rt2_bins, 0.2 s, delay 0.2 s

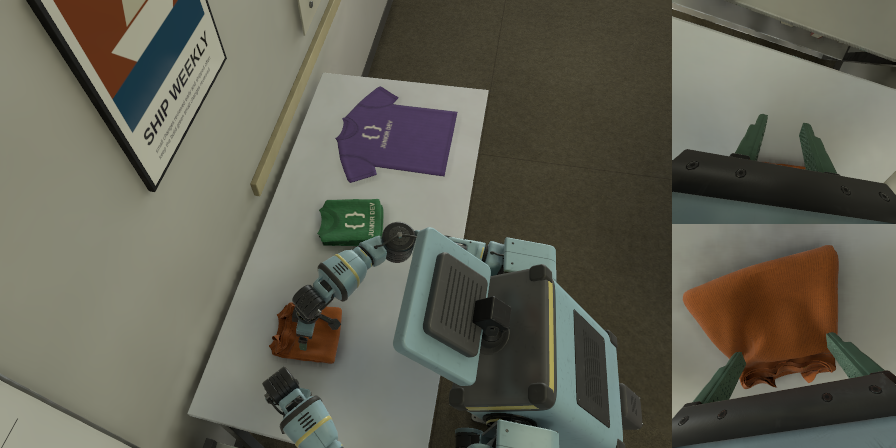R 671 -45 65, 17 1 -99, -1 100 1, 106. L 649 191 96, 1 -4 -100, 100 -1 1, 43. Base. Camera 298 553 1638, 19 -52 -83, -98 -19 -10

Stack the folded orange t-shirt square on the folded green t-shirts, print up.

0 130 126 119 127 129 128 10 128 128 128 128 128 128 155 128 128 128
